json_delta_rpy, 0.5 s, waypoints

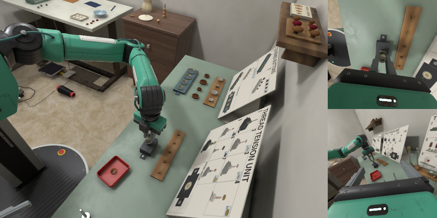R 551 -38 207, 30 95 -7, 94 -30 -17, 110. L 529 378 89, 0 0 -100, 99 10 0, 20. Camera 795 40 695, -37 59 -72, 79 60 8

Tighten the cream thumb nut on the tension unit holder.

{"right": {"position": {"x": -0.2, "y": 0.2, "z": -0.2}}, "left": {"position": {"x": 0.2, "y": 0.6, "z": -0.1}, "rotation": {"roll": 0.3, "pitch": -0.3, "yaw": -63.0}, "grip": 0.00}}
